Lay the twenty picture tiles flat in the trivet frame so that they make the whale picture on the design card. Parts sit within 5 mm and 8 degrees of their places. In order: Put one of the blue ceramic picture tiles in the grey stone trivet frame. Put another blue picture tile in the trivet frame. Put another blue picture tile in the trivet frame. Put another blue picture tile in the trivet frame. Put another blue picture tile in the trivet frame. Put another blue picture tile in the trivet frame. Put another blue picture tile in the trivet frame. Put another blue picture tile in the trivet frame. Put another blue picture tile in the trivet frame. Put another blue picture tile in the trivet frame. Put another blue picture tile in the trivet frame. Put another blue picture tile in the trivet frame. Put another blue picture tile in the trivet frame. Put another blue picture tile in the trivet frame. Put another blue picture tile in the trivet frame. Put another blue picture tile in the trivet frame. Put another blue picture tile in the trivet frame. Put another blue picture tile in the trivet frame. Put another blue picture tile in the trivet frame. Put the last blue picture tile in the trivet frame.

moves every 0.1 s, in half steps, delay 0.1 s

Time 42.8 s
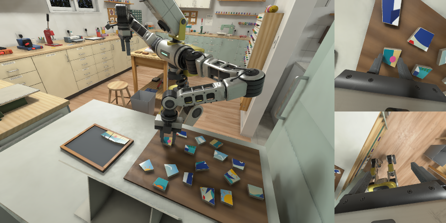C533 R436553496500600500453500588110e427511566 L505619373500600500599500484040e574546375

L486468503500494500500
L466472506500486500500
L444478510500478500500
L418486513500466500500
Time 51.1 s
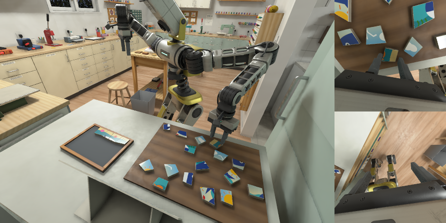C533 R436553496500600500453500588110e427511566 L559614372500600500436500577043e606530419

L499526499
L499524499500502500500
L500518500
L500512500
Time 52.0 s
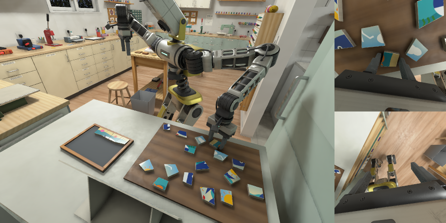C533 R436553496500600500453500588110e427511566 L559620372500600500436500577042e606532416

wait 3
L500500500500500500494
hold
hold
L500490500
L500478500
L496472499e502500507
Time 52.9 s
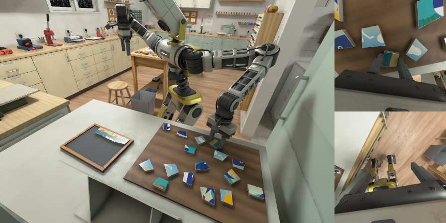C533 R436553496500600500453500588110e427511566 L559619372500600500436500577040e606531417

L487468496
L464470491501502501500
L440476484500506500500
L413488475500510500500
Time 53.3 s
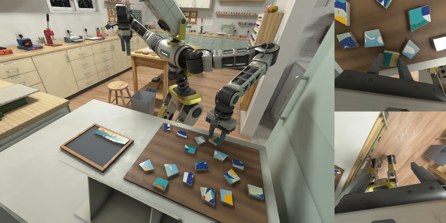C533 R436553496500600500453500588110e427511566 L556613371500600500437500578040e605531416

L395496471500514500500e457528400
L383500471500520500500e440538392
L376500473500524500500e427536394
L377500478500528500500e419540403
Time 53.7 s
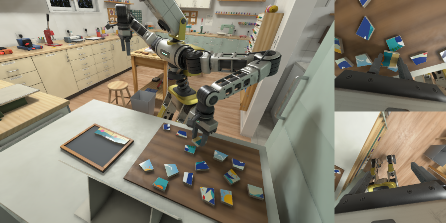C533 R436553496500600500453500588110e427511566 L534611365500600500446500584040e596536396

L377500481499532501500
L375500485499534501500
L374500492500536500500
L374500501500538500500
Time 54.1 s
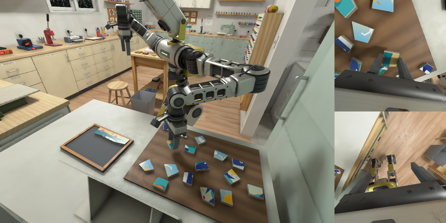C533 R436553496500600500453500588110e427511566 L503611361500600500470500595040e570547372

L376500508499538501500
L376498514499538501500
L376498522501538501500e381524480
L377500529501538501500
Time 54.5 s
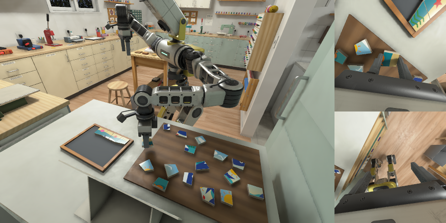C533 R436553496500600500453500588110e427511566 L479611362500600500495500600040e551554366

L379500536499538501500
L382500545499536501500
L384500549499534501500
L386504552499530501500
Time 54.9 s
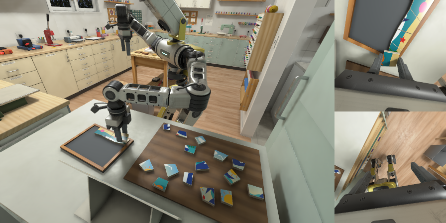C533 R436553496500600500453500588110e427511566 L449611372500600501526499596040e518558368

L388508556499526501500
L392512557500520503500
L398514557500516503500
L415514548500512500500
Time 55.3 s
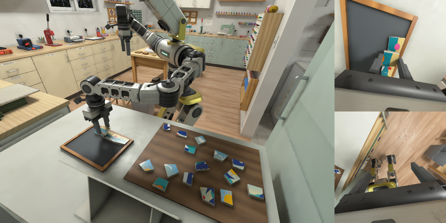C533 R436553496500600500453500588110e427511566 L428613382500600500542500591040e499559375

L436514538500506500500
L461510521499502501500
L480504509499502501500
hold
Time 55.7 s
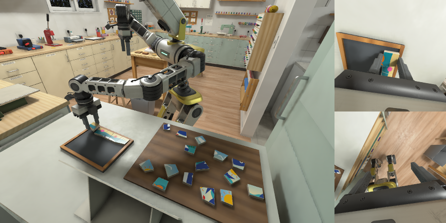C533 R436553496500600500453500588110e427511566 L413615391501600500548500588040e485560386

hold
hold
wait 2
L501504501
L503508500
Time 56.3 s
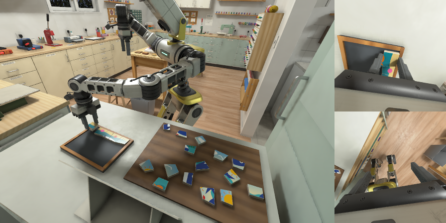C533 R436553496500600500453500588110e427511566 L412615391500600500548500588040e484560387

L503510500
L501510499
L500508500
L501506499
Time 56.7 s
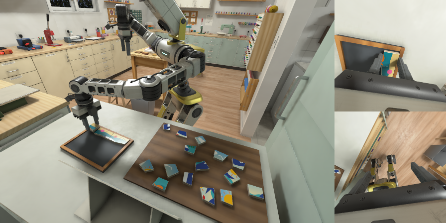C533 R436553496500600500453500588110e427511566 L413618391500600500548500588040e485561387

L503504500
L503506500
L500508500
L501508501
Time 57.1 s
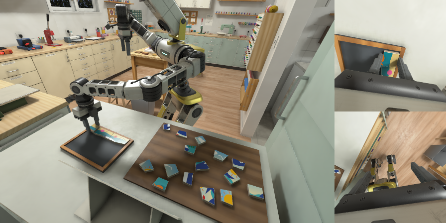C533 R436553496500600500453500588110e427511566 L413619391500600500548500588040e485561387

L501506504
L501504501
hold
L500502500
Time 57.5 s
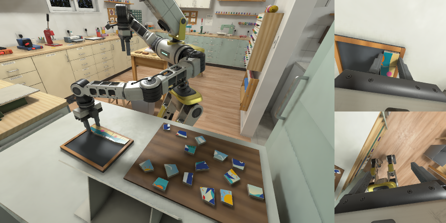C533 R436553496500600500453500588110e427511566 L413620391500600500548500588040e485562387

hold
hold
L500502500500500500510
L500502500500500500503
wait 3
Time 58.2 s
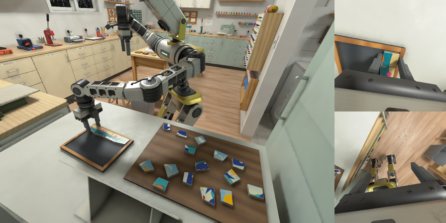C533 R436553496500600500453500588110e427511566 L413620391500600500548500588043e485562387

hold
L500490500
L500478500
L504470499500498500500
L514468497500494500500
L539470491500486500500
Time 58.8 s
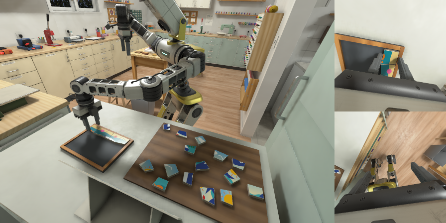C533 R436553496500600500453500588110e427511566 L414617391500600500548500588043e486560386

L565476482500478500500
L594486474500466500500
L614496471503454500500
L622500468503446500500
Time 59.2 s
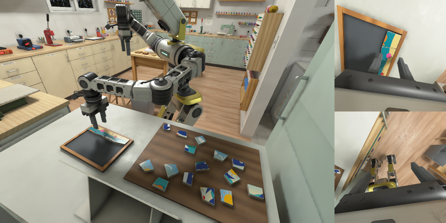C533 R436553496500600500453500588110e427511566 L427611388500600499532501595043e499559376

L625500468501440499500
L627500466501438499500
L628502468501438499500
L628502468501436499500
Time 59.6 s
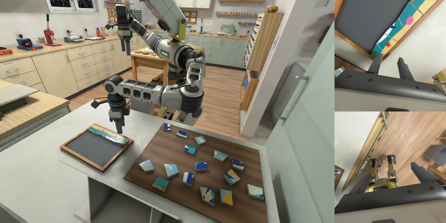C533 R436553496500600500453500588110e427511566 L455611380499600500489500599043e526559366

L627500466500436497500
L627500466501438499500
L625500468501438499500
L625502468501438499500
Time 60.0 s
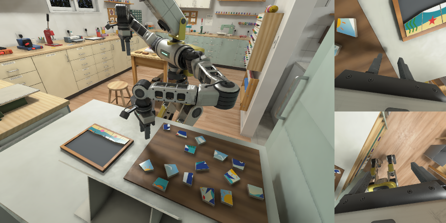C533 R436553496500600500453500588110e427511566 L483611373499600500444500583043e555553367

L627506466500438500500e611452554
L625508468500444500500e602458565
L620508468501450499500e588460568
L601508473500460497500
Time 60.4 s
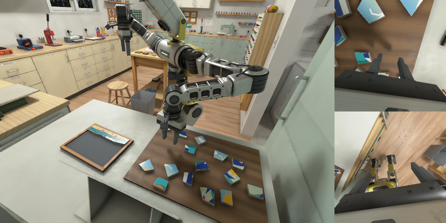C533 R436553496500600500453500588110e427511566 L513612365499600500411499546043e584540383

L579508479499472499500
L548504488500484500500
L523502494
L507502498
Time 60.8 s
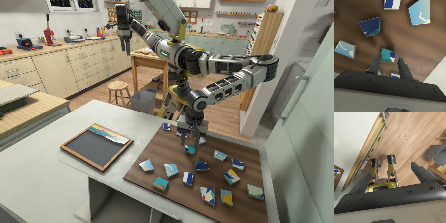C533 R436553496500600500453500588110e427511566 L528614361499600500404499528043e591536390

hold
hold
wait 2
L499510499500500500510
L500520497
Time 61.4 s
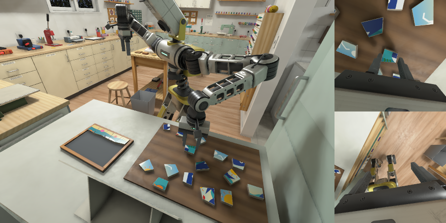C533 R436553496500600500453500588110e427511566 L528614361500600500404500528043e591536389

L501524499
L500522500
L500516500
L500510500
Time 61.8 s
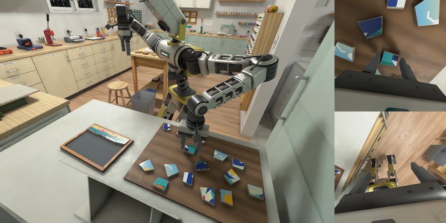C533 R436553496500600500453500588110e427511566 L528619361500600500404500528053e590537388

L500506500
hold
hold
hold
